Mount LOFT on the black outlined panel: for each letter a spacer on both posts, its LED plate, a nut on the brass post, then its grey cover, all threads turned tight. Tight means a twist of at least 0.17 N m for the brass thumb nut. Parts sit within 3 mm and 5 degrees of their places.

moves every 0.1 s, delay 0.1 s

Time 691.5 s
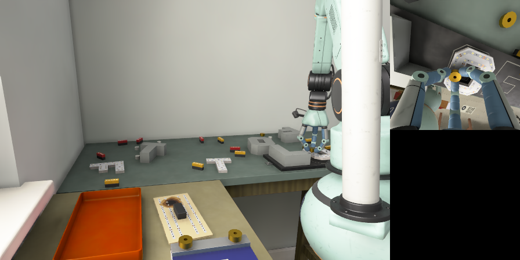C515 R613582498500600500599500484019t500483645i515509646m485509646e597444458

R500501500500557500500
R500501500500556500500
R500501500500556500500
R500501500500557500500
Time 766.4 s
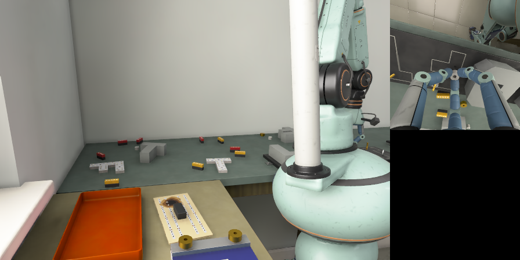C515 R645581498500600500400500507012t500486645i512507645m488507645e614438481

hold
R500502500
R499504500
R499505500
R500505500
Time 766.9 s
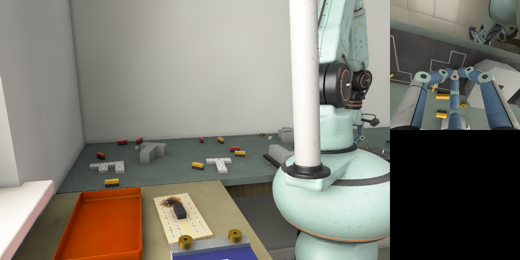C515 R645582498500600500400500507012t500486645i512507645m488507645e614439482

R500506500
R500508500i491494495m511493494
R500509500
R500511500
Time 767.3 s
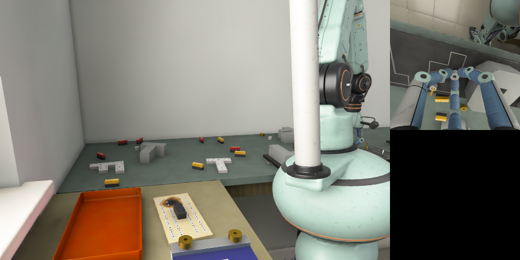C515 R645585498500600500400500507012t500486646i512507645m488507645e617441484

R500510500
R500507500
hold
R500501500
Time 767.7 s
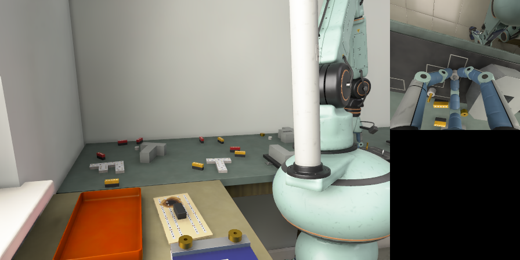C515 R645588498500600500400500507012t500486646i512507645m488507645e619443487

hold
hold
R500499500t500507497i493496497m508495496
R500498500t500502499i497498499m503498499
R500495500t500499500i501500500m499500500
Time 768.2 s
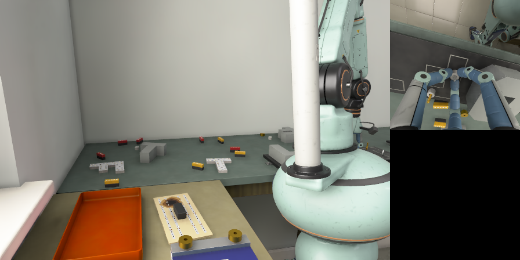C515 R645588498500600500400500507013t500486646i513507646m487507645e619443486

R500492500t500497500i503501500m497501500
R499483501t500495500i504502500m496502500
R496474503500499500500t500482500i515509500m484509500
R487469510500495500500t500472501i524515501m476515501
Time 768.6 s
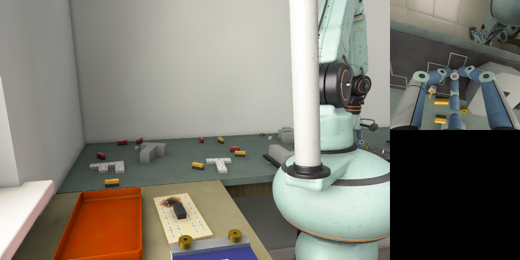C515 R645583499500600500400500507021t500481646i516508646m484509646e613438482

R476470519500492500500t500471501i530518501m470518501
R465481528499489500500t500477500
R459493533499486501500
R457499534500485501500
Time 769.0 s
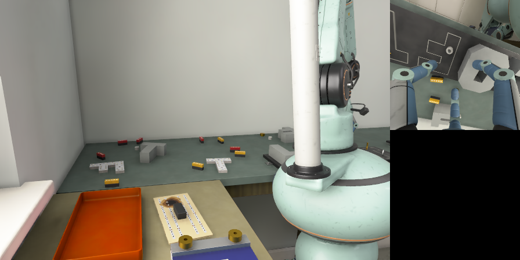C515 R633573508501600500400501493090t500447647i546526647m454526647e600434479

R455500535501485501500
R453500534501485501500
R454500532500486501500
R452501531500485501500
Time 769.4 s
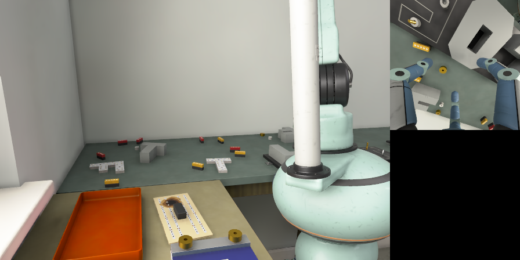C515 R614572523501600500404501471096t500444647i548528647m451528647e590435483

R452501531501485501500
R452501529501486501500
R451501528500485501500
R450501527500485501500
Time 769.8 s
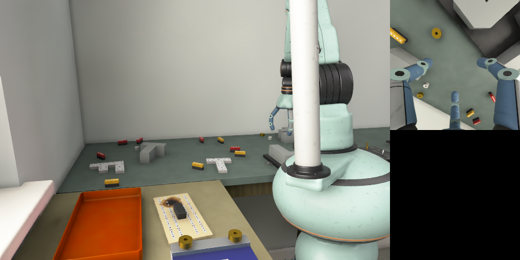C515 R593572536501600500413501451096t500444647i548528647m451528647e582438488

R449500527501485501500
R450500524501486501500
R448500522500485501500
R448501520500485501500
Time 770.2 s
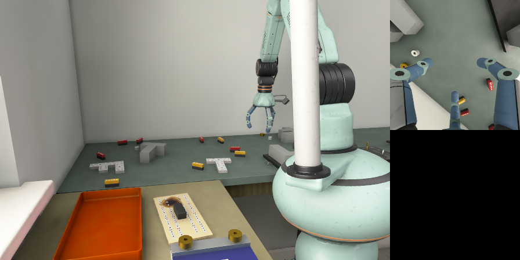C515 R571572547501600500426501433096t500444647i548528647m451528647e572443492

R448501518500486501500
R446501516500486501500
R445500513500485501500
R446500510501485501500
